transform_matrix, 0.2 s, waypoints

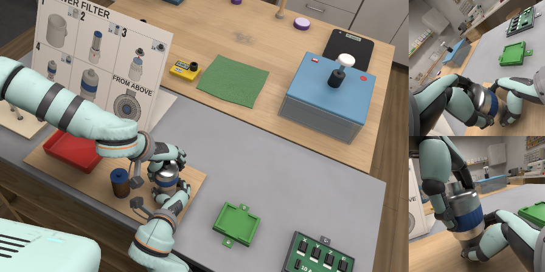R 489 64 29, 49 69 -53, 81 -58 0, 44, tips 13 10 104, 19 67 105, 4 68 105. L 489 66 96, 0 0 -100, -86 51 0, 56, tips 13 -5 104, 18 -74 105, 3 -74 106. Base. Camera 126 -155 778, 58 22 -78, 47 -88 10
right matrix: 0.310 0.812 0.494 0.489 0.426 -0.583 0.692 0.064 0.850 -0.004 -0.527 0.029; gripper: 0.044; thumb: 0.013 0.010 0.104; index: 0.019 0.067 0.105; middle: 0.004 0.068 0.105
left matrix: -0.508 -0.862 -0.003 0.489 -0.862 0.508 -0.002 0.066 0.003 0.001 -1.000 0.096; gripper: 0.056; thumb: 0.013 -0.005 0.104; index: 0.018 -0.074 0.105; middle: 0.003 -0.074 0.106
base: 0.000 0.000 0.000

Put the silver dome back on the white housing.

right matrix: 0.312 0.813 0.492 0.489 0.429 -0.583 0.690 0.064 0.848 -0.004 -0.531 0.027; gripper: 0.029; thumb: 0.013 0.044 0.095; index: 0.017 0.045 0.100; middle: 0.004 0.057 0.102
left matrix: -0.344 -0.939 -0.004 0.490 -0.939 0.344 -0.003 0.066 0.004 0.002 -1.000 0.095; gripper: 0.058; thumb: 0.013 -0.004 0.104; index: 0.018 -0.076 0.105; middle: 0.003 -0.076 0.106
